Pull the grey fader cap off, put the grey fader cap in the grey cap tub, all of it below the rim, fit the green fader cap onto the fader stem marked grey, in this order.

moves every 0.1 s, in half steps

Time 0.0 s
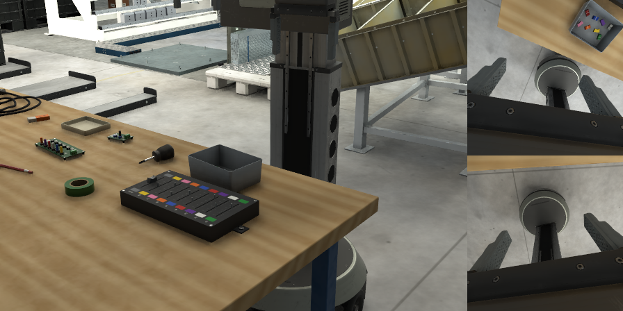C521 R477548638500600500414500551110e431457678 L535560548500600500414500551110e589477575

L500500500500500500460
L486508498498500502460
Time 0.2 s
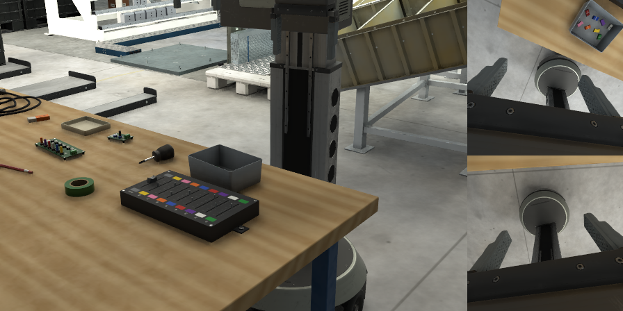C521 R477548638500600500414500551110e431457678 L534561548500600500414500551100e589477575

L464520494494502503460
L439536488493504505460
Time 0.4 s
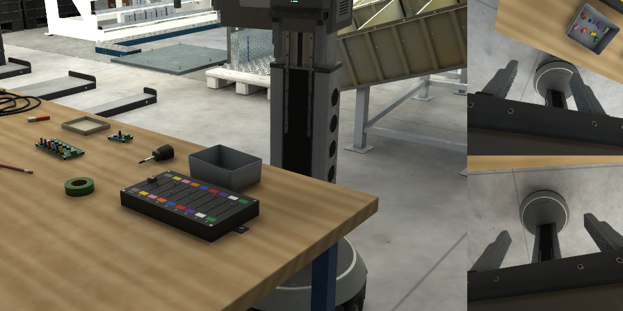C521 R477547638500600500414500551110e431457678 L530563547499600498414500552072e587478575

L418548486489506508460
L406554484488506510460
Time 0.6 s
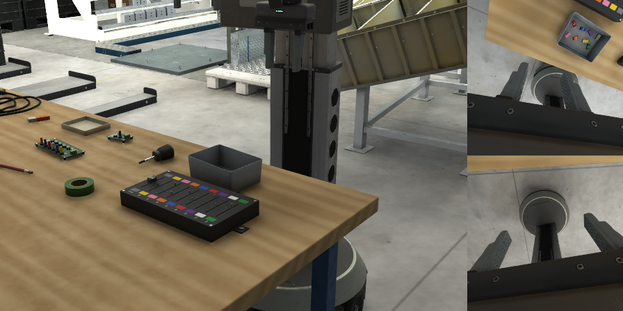C521 R477548638500600500414500551110e431457678 L522568546496600494416499553043e582481573

L404556482486506511469e435550489
L401558480486506511500e430556492
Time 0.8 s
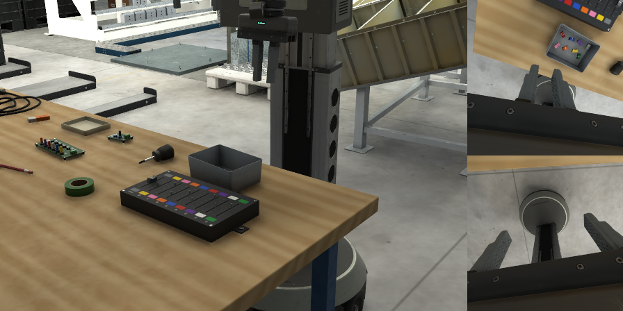C521 R477548638500600500414500551110e431457678 L512574544492599490417499555019e575486572

L404556482486506511500
L402556482486506511500
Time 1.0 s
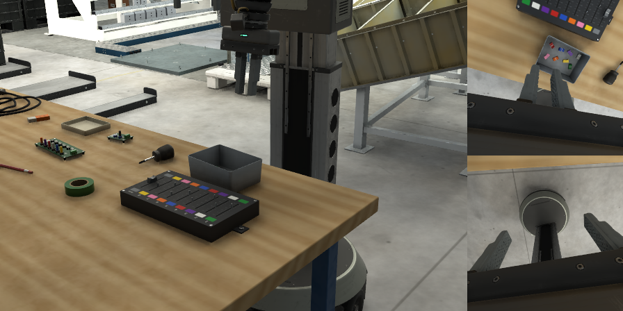C521 R477548638500600500414500551110e431457678 L502580542489598486418499557019e567492572

L400556483486506511500
L400556483486506511500
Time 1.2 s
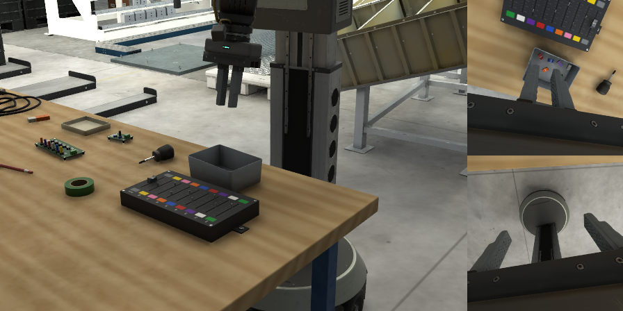C521 R477548638500600500414500551110e431457678 L492585540485597482419499559019e560497573

L402556482486506511500
L401556480486506511500
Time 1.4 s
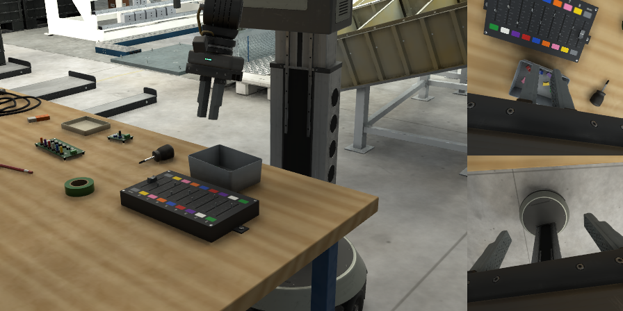C521 R477548638500600500414500551110e431457678 L483591539482596478420499560019e552503575

L402556482486506511500
L402558482486506511500
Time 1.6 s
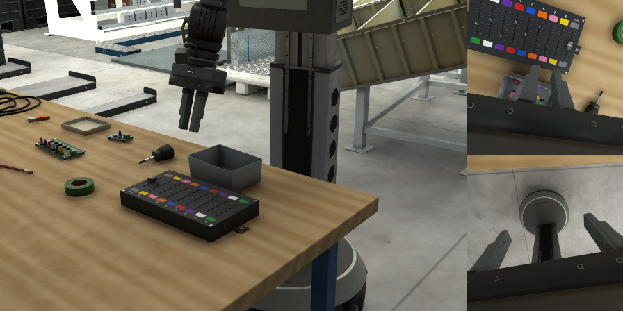C521 R477548638500600500414500551110e431457678 L473597537478594474422499562019e544509578

L404558482486506511500
L414560484486504511500
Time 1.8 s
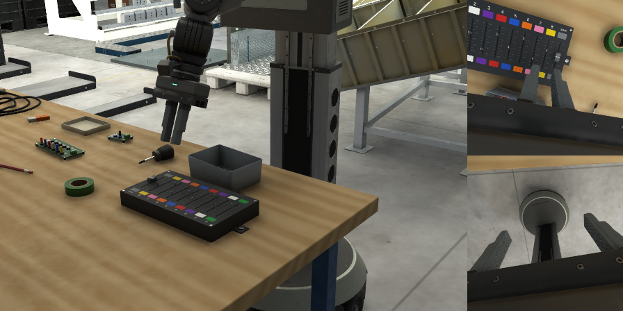C521 R477548638500600500414500551110e431457678 L463603535475592471423499564019e535517582

L429564486488504510500
L452562490489504508500
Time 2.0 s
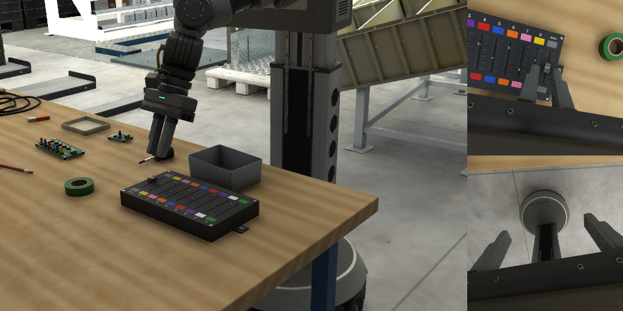C521 R477548638500600500414500551110e431457678 L457609534472590468423499564019e528526588

L475554494491504506500
L489536496
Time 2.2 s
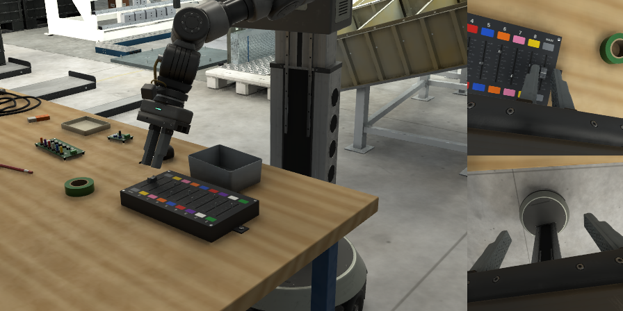C521 R477548638500600500414500551110e431457678 L455614533470589466424500565019e525533592

L495518497496500503500
L500504498
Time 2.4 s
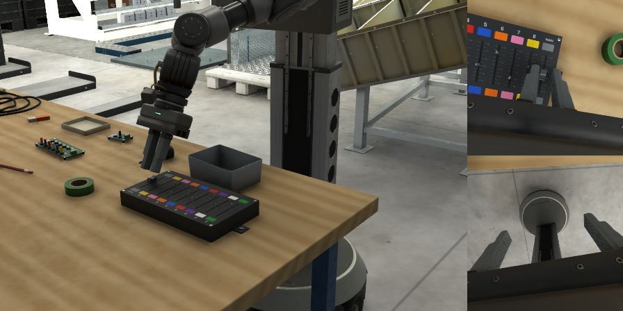C521 R477548638500600500414500551110e431457678 L455616533469588465424500565019e524535593

hold
hold
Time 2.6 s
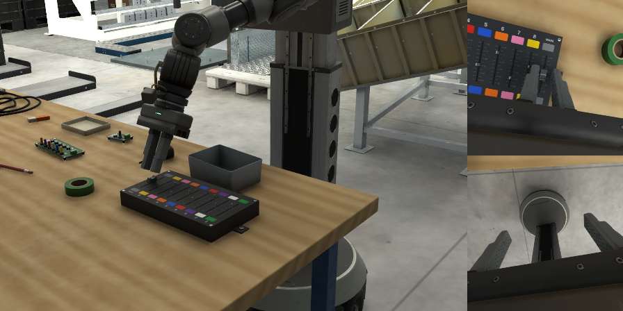C521 R477548638500600500414500551110e431457678 L455616533469588465424500565019e525535592

L500512500
L500522498e489530518
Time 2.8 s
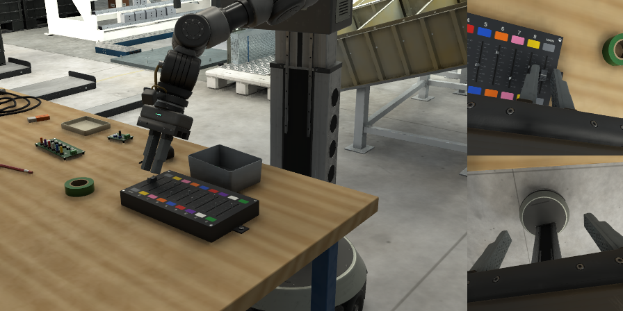C521 R477548638500600500414500551110e431457678 L455617533469588465424500565019e525535593

L500526500500502500500e489532518
L500518500e492524514
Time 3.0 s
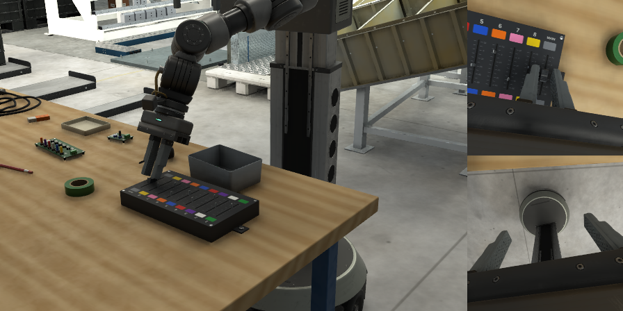C521 R477548638500600500414500551110e431457678 L455619533469588465425500566019e523539595

L500510502
hold
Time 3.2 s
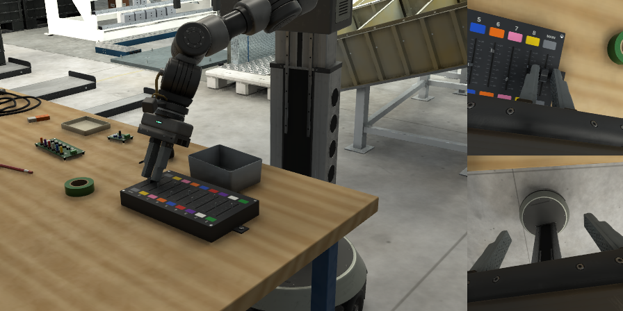C521 R477548638500600500414500551110e431457678 L455620533469588465425500566019e523540595

hold
L500498498500500500481
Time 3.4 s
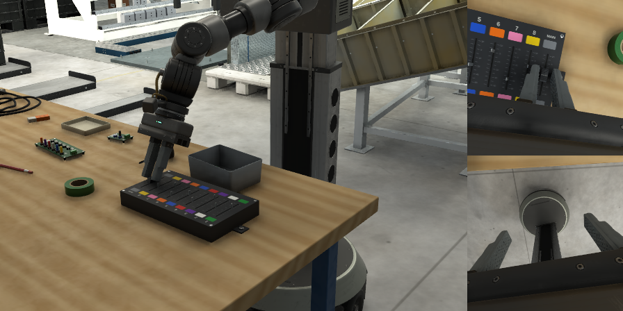C521 R477548638500600500414500551110e431457678 L455620533469588465425500566019e523540595

hold
L500500500
